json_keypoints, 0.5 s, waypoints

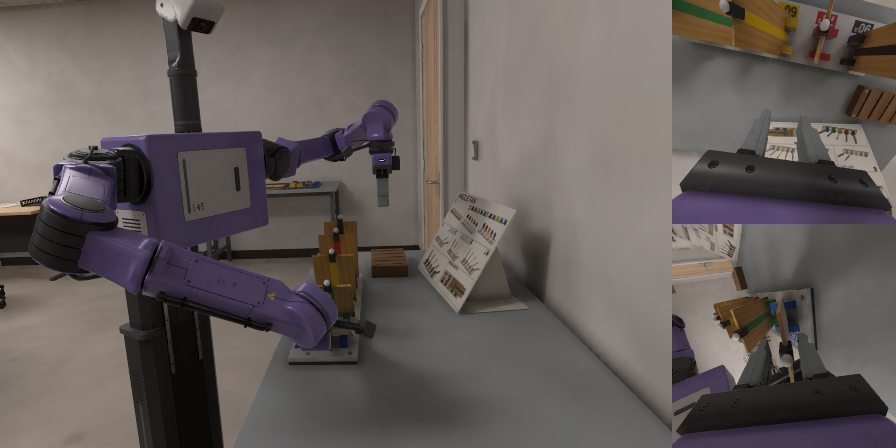R 447 -54 114, -42 77 -48, 24 -41 -88, 38. L 371 339 297, 0 0 -100, -49 87 0, 38. Base. Camera 940 -719 472, -55 81 -19, 83 55 -5
{"right": {"points": [497.4, -147.0, 171.3, 439.8, -42.5, 139.8, 453.5, -66.5, 88.6]}, "left": {"points": [370.5, 338.5, 416.9, 356.6, 364.2, 296.9, 385.0, 313.4, 296.9]}, "base": [0.0, 0.0, 0.000]}

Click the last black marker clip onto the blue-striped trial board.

{"right": {"points": [513.5, -178.8, 191.2, 455.7, -73.6, 161.1, 470.1, -98.9, 107.2]}, "left": {"points": [370.6, 338.2, 416.9, 356.7, 364.0, 297.0, 385.1, 313.1, 296.9]}}
